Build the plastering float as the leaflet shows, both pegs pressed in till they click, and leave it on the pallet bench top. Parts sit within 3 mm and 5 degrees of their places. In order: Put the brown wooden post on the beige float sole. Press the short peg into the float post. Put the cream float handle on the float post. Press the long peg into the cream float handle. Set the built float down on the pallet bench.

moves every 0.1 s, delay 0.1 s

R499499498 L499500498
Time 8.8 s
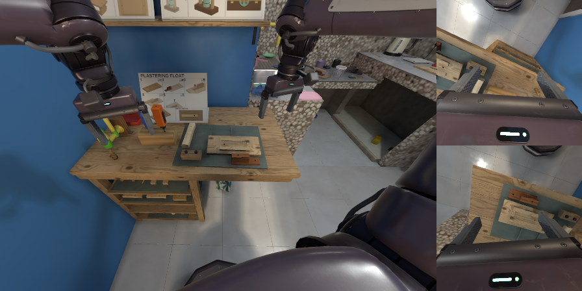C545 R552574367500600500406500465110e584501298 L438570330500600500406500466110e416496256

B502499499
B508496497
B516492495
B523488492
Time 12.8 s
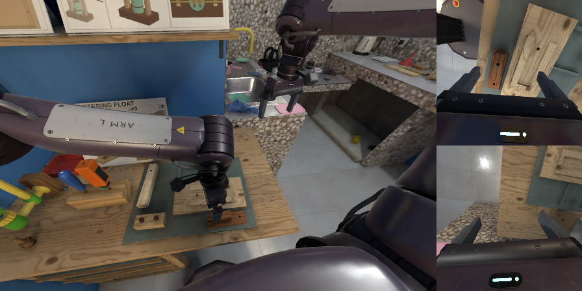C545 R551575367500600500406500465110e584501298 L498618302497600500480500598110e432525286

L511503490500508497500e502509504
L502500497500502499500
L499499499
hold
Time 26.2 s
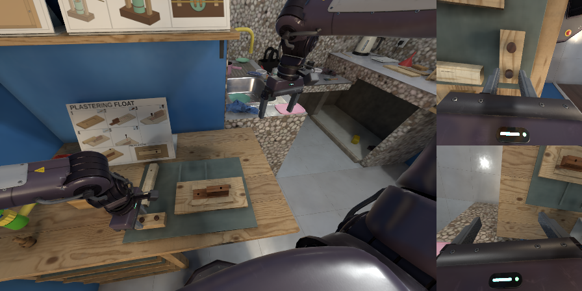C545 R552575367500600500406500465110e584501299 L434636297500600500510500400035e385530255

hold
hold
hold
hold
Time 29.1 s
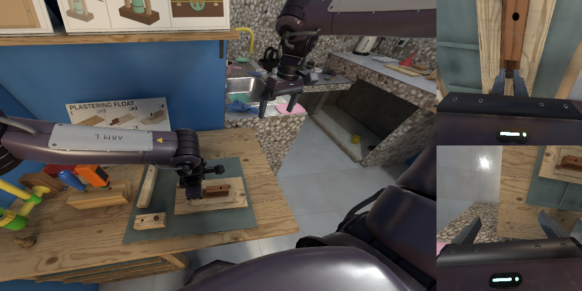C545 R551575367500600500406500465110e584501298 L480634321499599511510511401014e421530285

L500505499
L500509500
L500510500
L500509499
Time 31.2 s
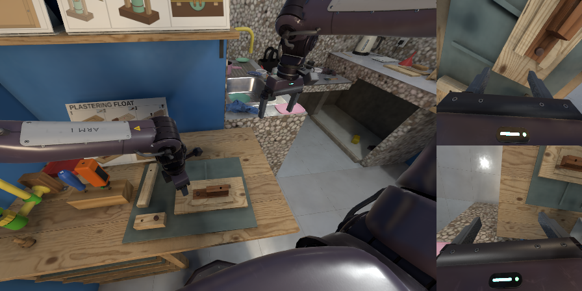C545 R551574367500600500406500465110e584501298 L459631329496600505563506422072e410531280

L453499516499463498500
L453499515499463498500
L453499515499463498500
L455499516499465498500
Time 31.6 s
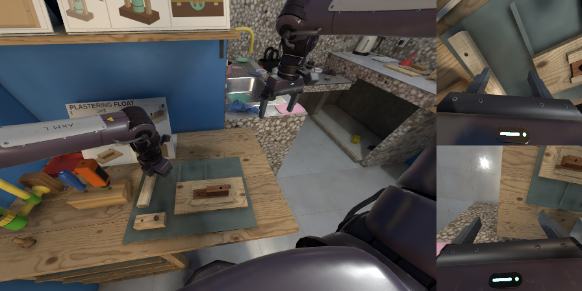C545 R552574367500600500406500465110e584501298 L438631336498600501595502469072e402536276

L459501514499468498500
L471508510500477499500
L483513504500487500500
L493509501501494500500
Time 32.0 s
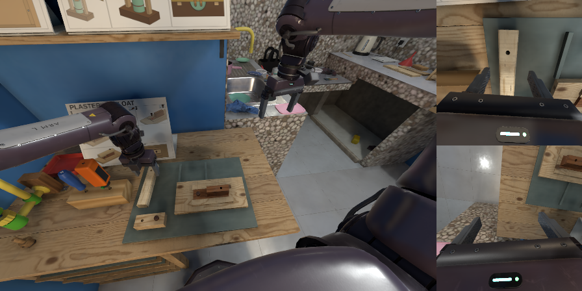C545 R552574367500600500406500465110e585501298 L425634341500600499600500505072e399540275

hold
hold
hold
L501503502
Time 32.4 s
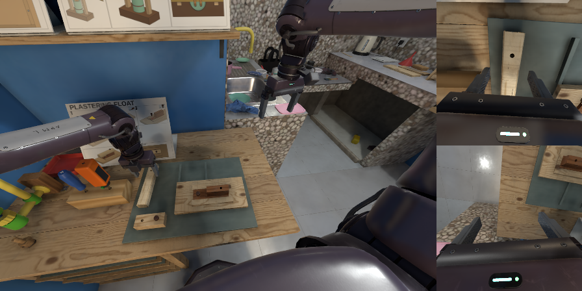C545 R552574367500600500406500465110e585501298 L424635341500600500600500507072e399541275

L502508504
L502510502
L500511500
L499515499e505506505
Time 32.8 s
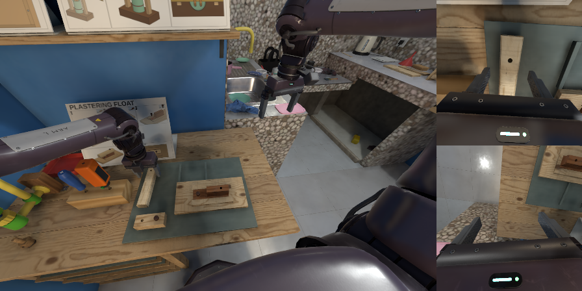C545 R552574367500600500406500465110e584501298 L425639343500600500600500507072e400543277

L500517498
L500511498
hold
hold
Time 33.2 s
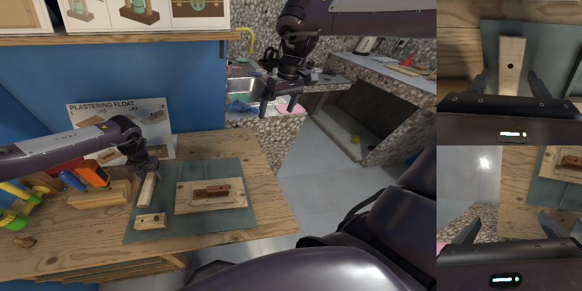C545 R552575367500600500406500465110e585501298 L425644343500600500600500507072e401545278

L500499498500500500460
L499499498500500500460
L499499499500500500460
hold
L500499498500500500460
L500499498500500500460
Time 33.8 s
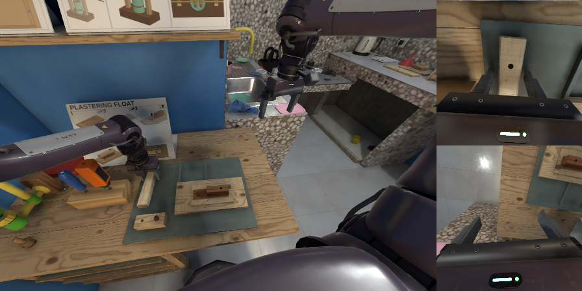C545 R552575367500600500406500465110e585501298 L425644343500600500600500507043e401545278

L500499499500500500462
hold
hold
hold
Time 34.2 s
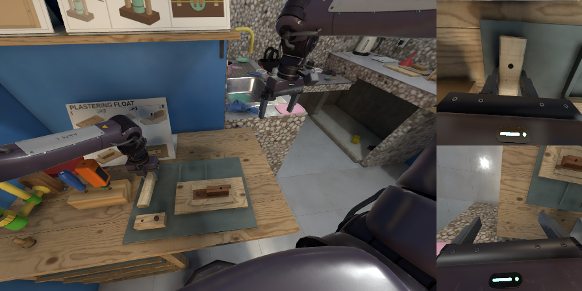C545 R552575367500600500406500465110e585501298 L425644343500600500600500507037e401545278

L501484497500502500500
L504470495500505500500
L516467490500516501500
L528472483500528502500
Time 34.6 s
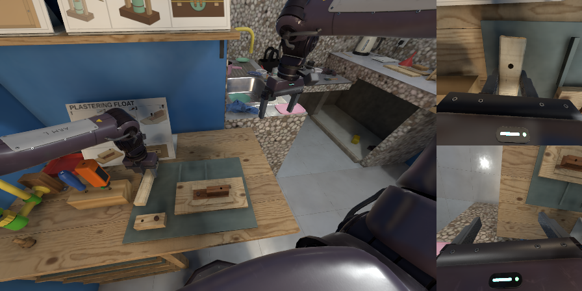C545 R552575367500600500406500465110e585501298 L429635341499600500600501495037e401539276

L536480480501535502500
L539489478501537502500
L539493478501538502500
L539493479501539502500
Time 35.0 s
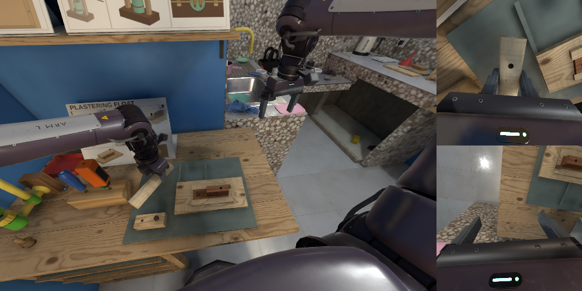C545 R552575367500600500406500465110e584501298 L445628332496600504581505442037e403532276

L539493478501538502500e515486505
L540493478502538501500e516486504
L538493479502537501500
L535495480502534501500
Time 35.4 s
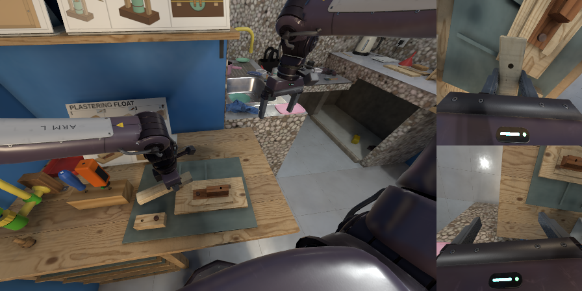C545 R552574367500600500406500465110e584501298 L463625323497600509534509407037e409526277

L525503486501524500500
L514509492501514499500
L506507495500506499500
L501502497500501500500
